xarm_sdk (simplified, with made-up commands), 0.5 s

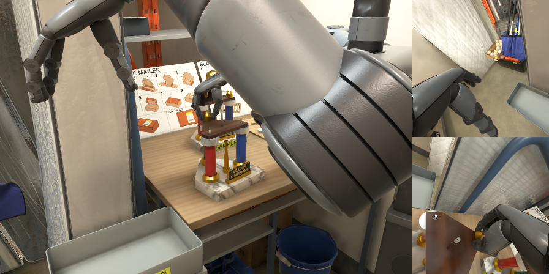R 485 -37 198, 2 1 -100, 81 58 3, 17, tips 17 30 123, 25 64 125, 6 62 124, -14 42 56. L 291 440 408, 0 -1 -100, -64 -77 1, 96, tips 17 13 122, 29 -106 123, 6 -107 125, -18 -107 121. Base. Camera -138 667 509, 62 -69 -38, -75 -66 -3
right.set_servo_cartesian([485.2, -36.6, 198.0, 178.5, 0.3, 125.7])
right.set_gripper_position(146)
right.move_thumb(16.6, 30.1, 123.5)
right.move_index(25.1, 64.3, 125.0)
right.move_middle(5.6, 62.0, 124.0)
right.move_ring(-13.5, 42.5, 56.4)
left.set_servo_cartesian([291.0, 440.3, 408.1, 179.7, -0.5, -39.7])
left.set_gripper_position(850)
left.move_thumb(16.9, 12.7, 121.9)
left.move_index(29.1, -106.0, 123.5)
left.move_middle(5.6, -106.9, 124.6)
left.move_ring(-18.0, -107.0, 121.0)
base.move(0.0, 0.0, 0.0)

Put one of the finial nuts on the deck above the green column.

right.set_servo_cartesian([485.3, -35.7, 196.7, 178.4, 0.0, 64.7])
right.set_gripper_position(14)
right.move_thumb(18.1, 41.8, 120.5)
right.move_index(24.1, 56.5, 122.9)
right.move_middle(5.6, 56.4, 122.0)
right.move_ring(-13.3, 41.8, 57.0)
left.set_servo_cartesian([291.3, 440.8, 408.1, 179.7, -0.6, -39.7])
base.move(0.1, 0.0, 0.0)
